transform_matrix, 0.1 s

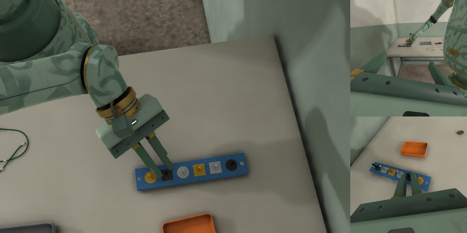R 320 -622 37, 29 -72 -63, -93 -38 0, 13. L 358 108 234, -7 -99 -8, -96 9 -26, 110. Camera 325 -744 658, 7 31 -95, 96 -27 -2
right matrix: 0.236 -0.926 0.294 0.320 -0.579 -0.377 -0.723 -0.622 0.780 0.000 -0.625 0.037; gripper: 0.013
left matrix: -0.261 -0.963 -0.073 0.358 -0.059 0.092 -0.994 0.108 0.963 -0.255 -0.081 0.234; gripper: 0.110

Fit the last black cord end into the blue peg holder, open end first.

right matrix: 0.236 -0.926 0.294 0.317 -0.579 -0.377 -0.723 -0.617 0.781 0.000 -0.625 0.053
left matrix: -0.262 -0.962 -0.073 0.358 -0.059 0.092 -0.994 0.108 0.963 -0.256 -0.081 0.234
